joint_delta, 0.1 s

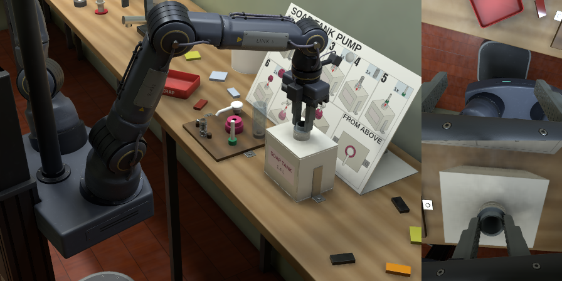R joints 2 16 -25 77 -12 80 -25, 430 -447 174, 0 0 -100, 0 -100 0, 29. L joints -38 6 -6 86 -17 100 31, 351 138 298, 0 0 -100, 0 -100 0, 110. Torso joints 522. Base. Camera -569 -1365 1024, 51 65 -56, 78 -62 -1

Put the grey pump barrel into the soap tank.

R501501500500500499499514 L500500500499500500500500 B500500500
